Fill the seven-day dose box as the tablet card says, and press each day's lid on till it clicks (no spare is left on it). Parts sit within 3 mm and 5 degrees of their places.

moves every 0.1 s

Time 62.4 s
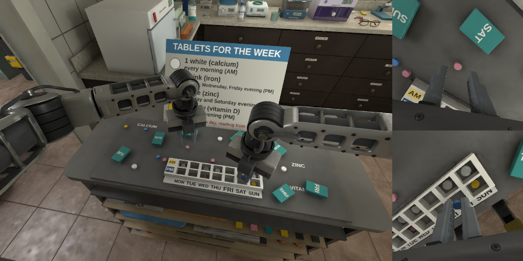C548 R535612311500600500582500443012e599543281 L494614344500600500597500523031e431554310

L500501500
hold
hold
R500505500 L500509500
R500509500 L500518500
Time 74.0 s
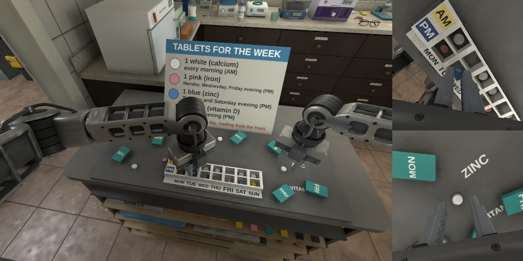C548 R570618323500600500582500443034e613542269 L500614317500600500583500555012e428560306

R500510500 L500505500
R500505500
R500502500 L500501500
hold
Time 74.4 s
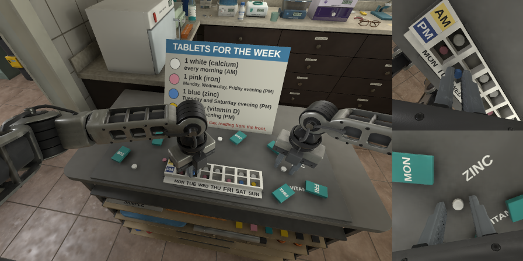C548 R570621323500600500582500443034e613544269 L500616317500600500583500555012e428561305

hold
R500500500500500500478 L500500500500500500522
hold
hold
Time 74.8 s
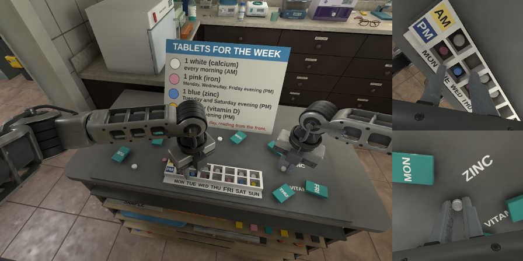C548 R570621323500600500582500443015e613544269 L500616317500600500583500555034e428561305

R500500500500500500495
R500498500 L500498500
R500488500 L498490501500501500500
R498478500 L493481502500502500500
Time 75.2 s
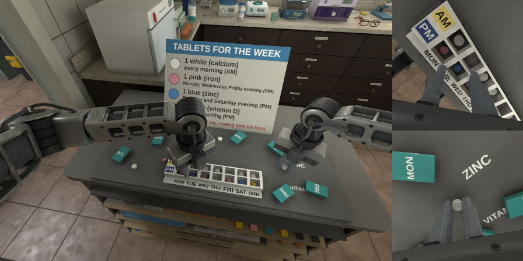C548 R570617323500600500582500443015e613543269 L499613317500600500584500555034e428560306

R489474499 L478481504500504500500
R477476497 L463486506500507500500
R463482496e487492516 L453492508500510500500
R453491496 L450497509500512501500
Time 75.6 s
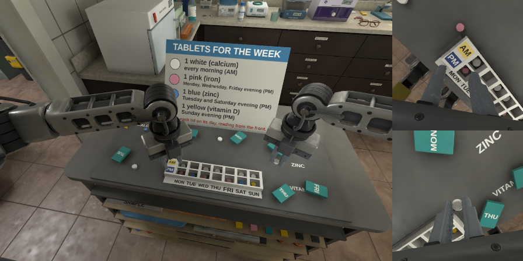C548 R558608322500600500582500443015e611539273 L482608320500600500590500544034e414555303

R449497495 L449500509500512501500
R448500494 L449501509499512500500
R448502495 L450503509500511500500
R452505495 L454507508500509500500
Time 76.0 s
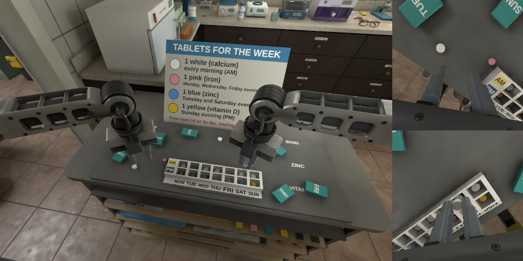C548 R535609320500600500582500443015e598541283 L460609324500600500596500528034e397548293

R465510497 L468513506500506500500
R480513498 L483517504500503500500
R492510499 L494512501500502501500
L499504500
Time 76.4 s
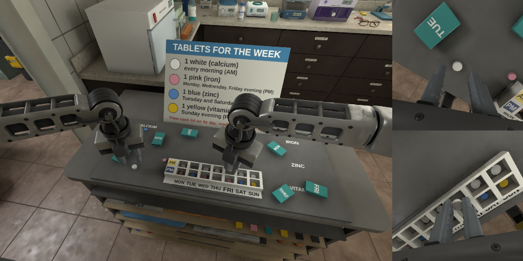C548 R527613319500600500582500443015e590544286 L453614325500600500597500523034e393547288

hold
hold
R500504500 L500510500
R500508500 L500518500
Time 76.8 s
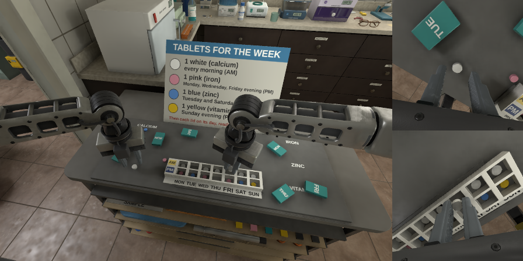C548 R527614319500600500582500443015e590545286 L453617325500600500597500523034e393548288

R500508500 L500516500
R500505500 L500510500
L500505500
R500501500
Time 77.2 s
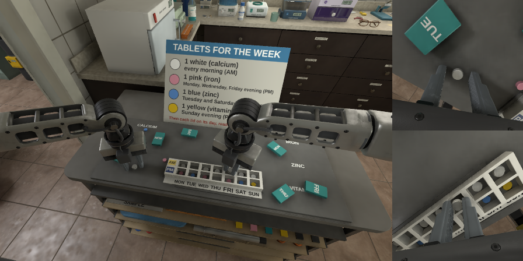C548 R527616319500600500582500443015e590546286 L453621325500600500597500523034e394550288

hold
hold
R500500500500500500540 L500500500500500500478
R500500500500500500540
R500500500500500500540
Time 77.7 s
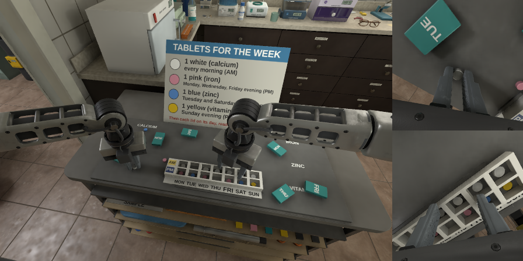C548 R527616319500600500582500443055e590546286 L453621325500600500597500523015e394550288

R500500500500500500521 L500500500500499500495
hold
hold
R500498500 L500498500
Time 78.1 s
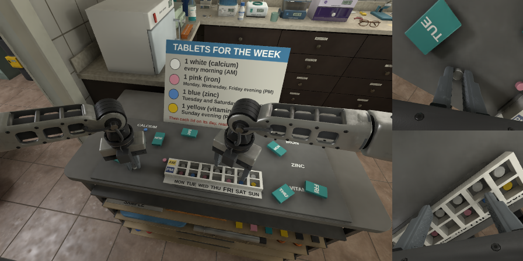C548 R527616319500600500582500443076e590546286 L453621325500600500597500524015e394550288

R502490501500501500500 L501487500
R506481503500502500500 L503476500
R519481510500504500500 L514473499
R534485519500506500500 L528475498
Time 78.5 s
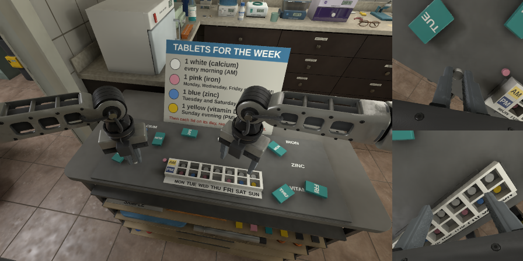C548 R533609322500600500580500440076e593542286 L458611325500600500597500524016e394548289

R543492523500509500500 L542483499
R546497525500511500500 L551492498
R546500525500511500500 L555498498
R546501525500510500500 L556500498
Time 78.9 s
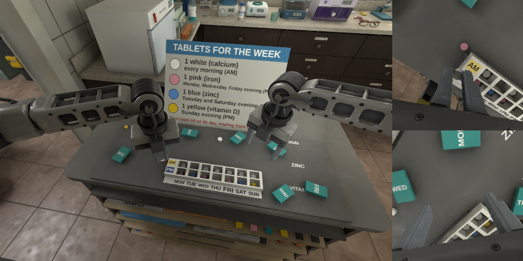C548 R553608333500600500569500428076e601540281 L480608324499600500597501524015e409552301

R546502525500510500500 L555502498
R544504524500509499500 L552505498
R531510517500506499500 L538511499
R518514510501503500500 L522514499
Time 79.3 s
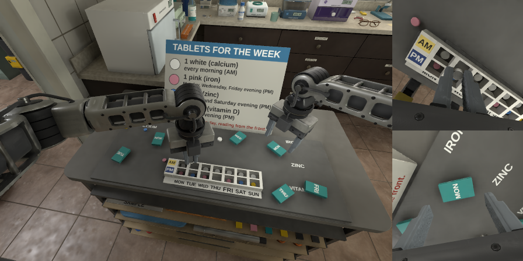C548 R569611342500600500561500420076e602541280 L499611324499600500597501524015e428556308

R507509504 L509511499
R502503501
hold
hold
R499510500 L500504500
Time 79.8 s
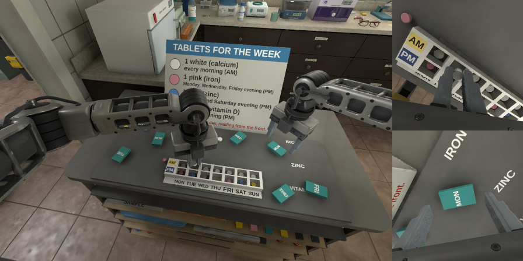C548 R571612342500600500560500420076e602542279 L501613323500600500597500524015e430558308

R499520500 L500508500
R500519500 L500508500
R500511500 L500504500
R500505500 L500502500
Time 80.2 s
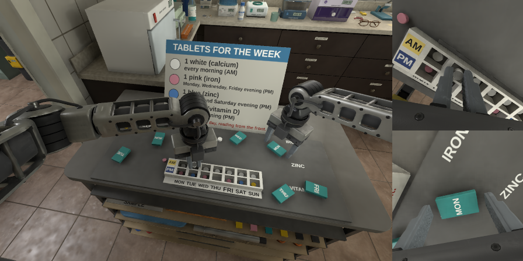C548 R570619342500600500560500420076e601545280 L501616323500600500597500524015e430559307

hold
hold
hold
R500500500500500500460 L500500500500500500540
R500500500499500500460 L500500500500500500540
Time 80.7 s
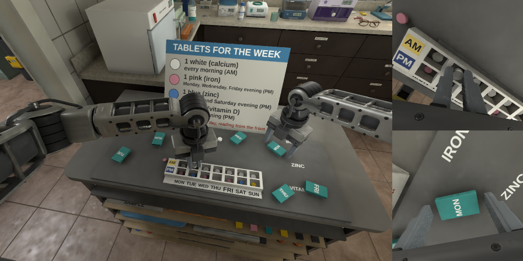C548 R570620343500600500560500420067e601545280 L501616323500600500597500524017e430559307

R500500500499500500460 L500500500500500500540
R500500500500500500490 L500500500500500500528
R500500500500500500490
R500500500500500500490
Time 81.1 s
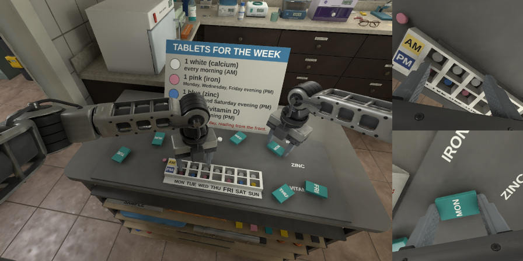C548 R570620343500600500560500420055e600545280 L501616323500600500597500524076e430559307

R500494500 L499494500
R500482500500501500500 L498485500500499500500
R492472498500503500500 L490479502500495500500
R478468494500507500500 L475479505500490500500
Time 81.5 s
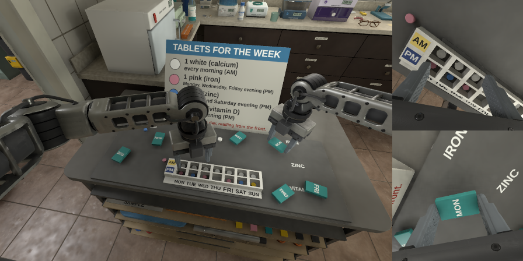C548 R569613342500600500559500419055e602542280 L499610324500600500596500527076e428557308

R465474491500511500500 L461485508500486500500
R454486488500513500500 L454492509500483500500
R449495487500514500500 L452497509500481500500
R448499487500515500500 L452499510500480500500
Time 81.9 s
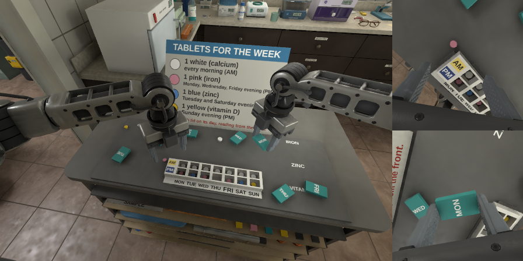C548 R550605337500600500543500410055e597540283 L480606327500600500587500550076e412553302

R448501486499517500500 L452499510500479500500
R447501486499517500500 L452499509499478500500
R447500486500517501500e470502514 L452499510499479500500
R448500486501517501500 L451500510500480500500
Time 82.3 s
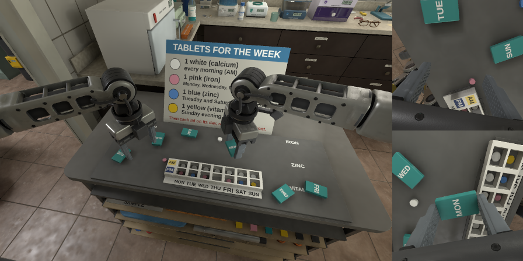C548 R527606331500600500518500402055e585542290 L459605332500600500566500575076e398549293

R448500487500517500500 L452500509500481500500
R448500487500516500500 L453499510500483500500
R448501487500515500500 L459499509500487500500
R449503486500513500500 L469499506500493501500
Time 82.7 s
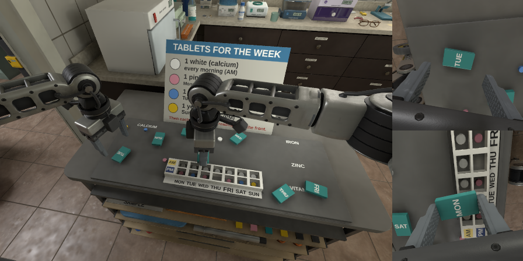C548 R504606325500600500494500400055e569543294 L438605336501600500545500589076e389544284

R458509489500510501500 L481499504500497501500
R474515494501506501500 L492500502
R488514497500503500500
R496507498500501500500
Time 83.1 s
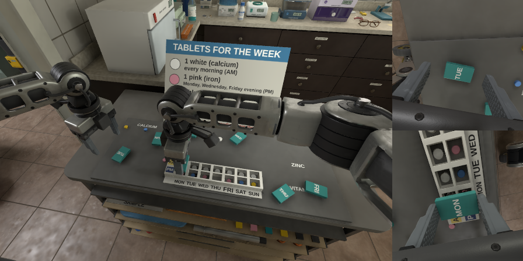C548 R491611322500600500483500401055e557546294 L433605337500600500542500591076e387543282

R499502500
hold
hold
R500504500
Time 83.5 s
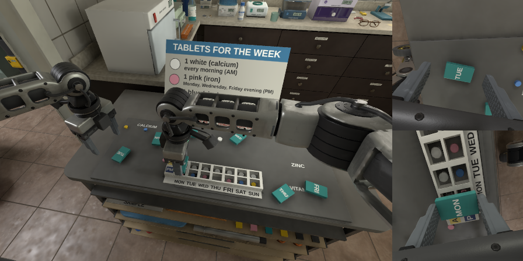C548 R491612322500600500483500401055e557547294 L433605337500600500543500590076e387543282

R501509501
R501510501
R500509500
R499510499
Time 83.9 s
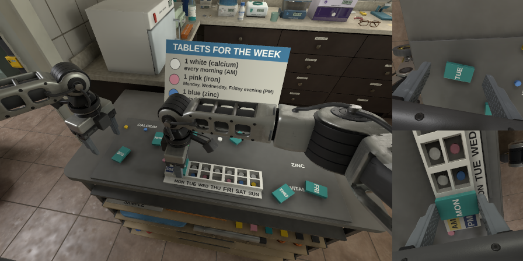C548 R491615322500600500483500401055e556549293 L433605337500600500543500590076e387543282

R500510500
R500511500
hold
R500506499
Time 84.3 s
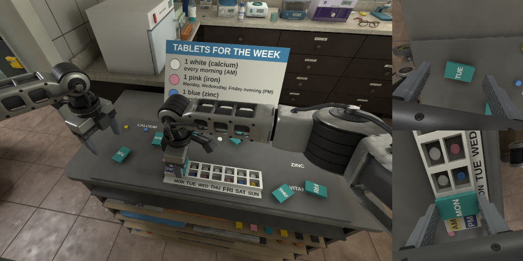C548 R491616322500600500483500401055e556549294 L433605337500600500543500590076e387543282

R500502499
hold
hold
R499502500500500500521
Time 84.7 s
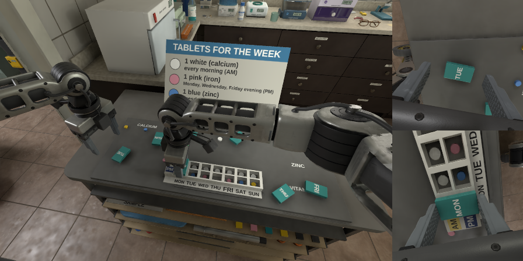C548 R491616322500600500483500401055e556549293 L433605337500600500543500590076e387543282

hold
hold
R500500500
R501497500
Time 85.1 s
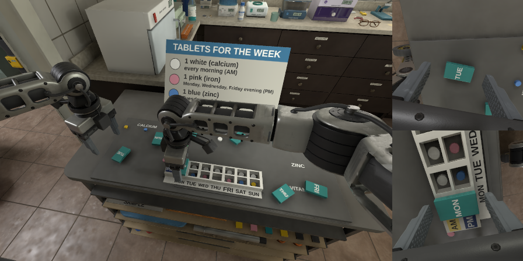C548 R491616322500600500483500401076e556549293 L433605337500600500543500590076e387543282

R501488500
R504478502500502500500
R515475510499506500500
R528477519499510500500
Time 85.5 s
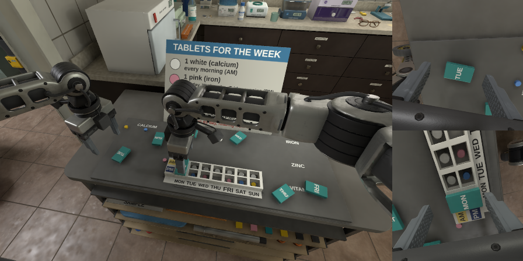C548 R496607325500600500477500403076e559545294 L433605337500600500543500590076e387543282

R538486525500514500500
R543495529500517500500
R545500530500518500500
R545500531500519500500
